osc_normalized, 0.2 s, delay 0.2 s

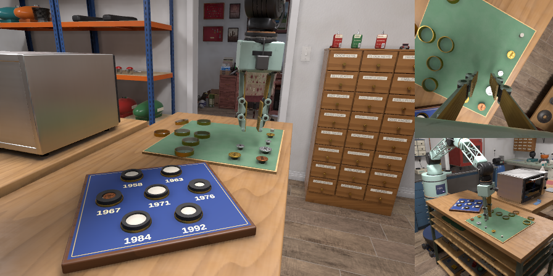R 1087 -139 945, 5 3 -100, 34 -94 -1, 39. Base. Camera 291 -255 1155, 90 29 -31, 32 -95 2

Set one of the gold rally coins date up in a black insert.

[0.235, -0.112, -0.020, 0.008, -0.080, -0.163, 0.56, 0.000, 0.000, 0.000]
